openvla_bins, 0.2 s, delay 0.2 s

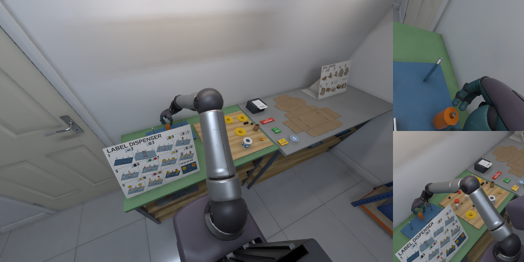R -205 -52 939, 0 67 74, -94 -26 23, 32, tips 15 24 124, 24 71 125, 6 71 125, -10 40 66, -21 39 59. Base. Camera 764, 0 -67 -75

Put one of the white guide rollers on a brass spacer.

164 131 124 128 132 132 68 128 126 129 128 129 129 128 128 129 128 128 129 128 128 129 128 128 128
